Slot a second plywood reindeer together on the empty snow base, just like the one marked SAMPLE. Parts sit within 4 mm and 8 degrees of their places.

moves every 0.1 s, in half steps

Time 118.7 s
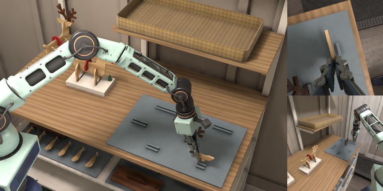C542 R549794505523597489457500410005e456687523

R466442555500484500500
R457430574500478502500
R449424584498474502500
R442426587500470502500
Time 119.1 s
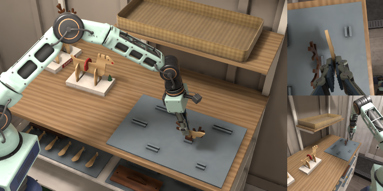C542 R540779522525597493473499404005e445675527

R438430589500466502500e432442516
R434432588500462502500
R430436589500462502500
R422442586500460502500
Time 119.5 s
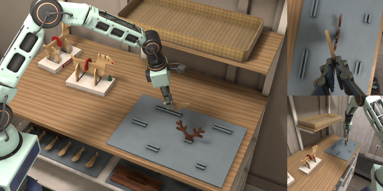C542 R525764541526597500501499400005e429662529

R419450581500458502500
R409452579500456502500
R404456572500456502500
R397460567500456502500
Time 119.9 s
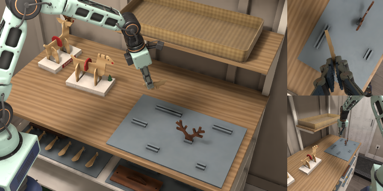C542 R505754557524597508533499406005e415651525

R394462563500456502500
R394462563500456502500
R395464565500458502500
R398466573500458502500
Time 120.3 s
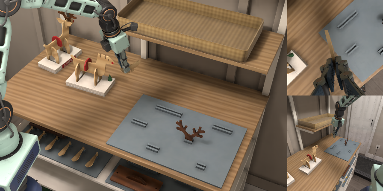C542 R485747570521597514559499419005e402643517

R405470581500460502500
R415478591500462502500
R422490600500462502500
R429510603500466502500
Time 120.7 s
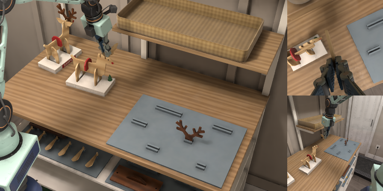C542 R464743592514597519582499443005e398643517

R437526607502470500500
R453542591502476500500
R469552574502480500500
R484548546502488500500
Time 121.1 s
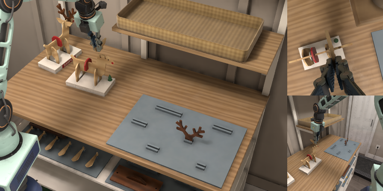C542 R455752610511597521590499457005e399648529

R494534521502494500500
R499516506
hold
hold
R500500498
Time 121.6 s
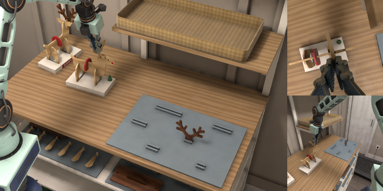C542 R455755612510597522591500459005e400650532

R501504496502500500500
R503508496
R503510496
R500512498500498502500
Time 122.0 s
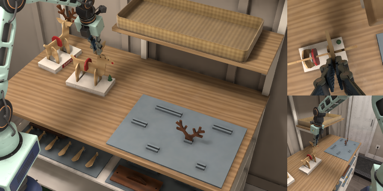C542 R455756611510597523591500459005e401650531

R500510500
R500510500500500500500
R500510500
R500510500
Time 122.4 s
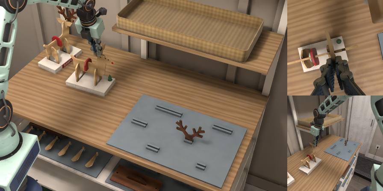C542 R455759611510597523591501459005e401651532

R500510500
R500510500
R500510500
R500510500
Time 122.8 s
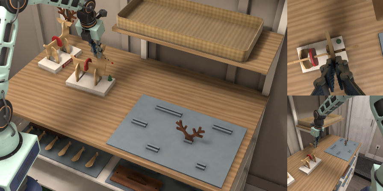C542 R455761611509597523591501459005e402651533

R500510500
R500510500
R500510500
R500510500
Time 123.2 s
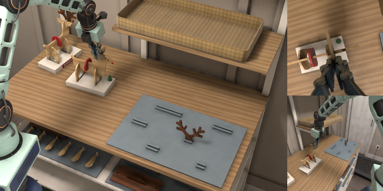C542 R455763611510597523591501459005e402652534

R498510500
R498510500
R500508500
hold
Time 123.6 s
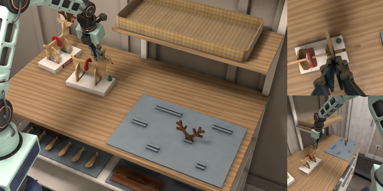C542 R455765611510597523591501459005e403652534

hold
R500502500500500500522
R500502500
hold
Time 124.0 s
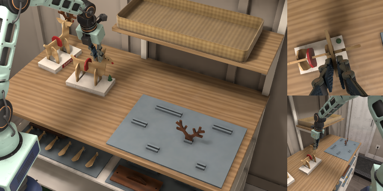C542 R455766611510597523591501459010e403653535

hold
hold
hold
R500484500
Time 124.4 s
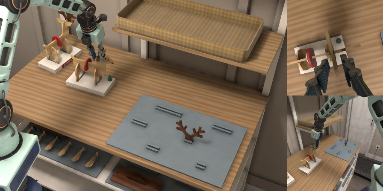C542 R455766611510597523591501459028e403652535

R500470498
R505462495500502500500
R512460490500506500500
R531452473500514500500
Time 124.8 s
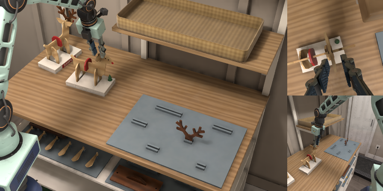C542 R456758610510597523591501458028e401650531

R553446450500522500500
R575446432500532500500
R589454420500540500500e502490478
R596468413498548500500
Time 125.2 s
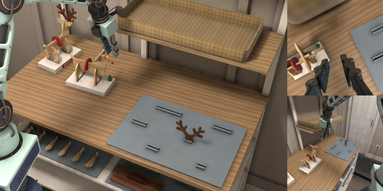C542 R474746594516597519576501434028e401647525

R596480415498552500500
R598498418500554500500
R595512419500554500500
R593522419498556500500
